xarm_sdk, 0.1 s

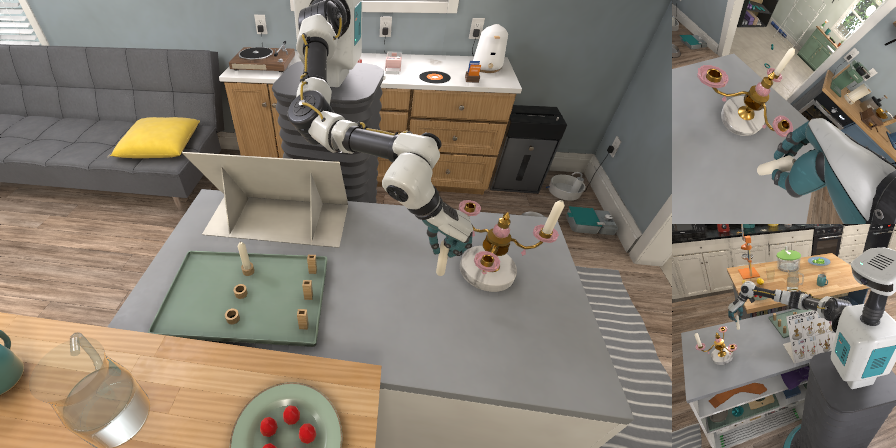R 432 -649 184, 0 0 -100, 98 22 0, 13, tips 14 30 124, 24 56 125, 6 58 125, -10 43 56, -22 42 51. Base. Camera 383 -1268 798, -23 70 -68, 96 28 -3
arm.set_servo_cartesian([431.7, -648.8, 184.1, -180.0, 0.2, 102.5])
arm.set_gripper_position(111)
arm.move_thumb(14.2, 29.6, 124.4)
arm.move_index(23.5, 56.1, 125.5)
arm.move_middle(5.9, 58.3, 124.7)
arm.move_ring(-10.0, 43.3, 55.9)
arm.move_little(-21.8, 41.6, 51.1)
base.move(0.0, 0.0, 0.0)

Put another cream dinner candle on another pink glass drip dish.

arm.set_servo_cartesian([432.8, -648.4, 183.9, -180.0, 0.1, 102.5])
arm.set_gripper_position(1)
arm.move_thumb(15.6, 38.7, 122.0)
arm.move_index(22.2, 50.0, 123.3)
arm.move_middle(5.5, 54.0, 122.9)
arm.move_ring(-10.2, 43.5, 55.6)
arm.move_little(-21.5, 41.6, 51.2)
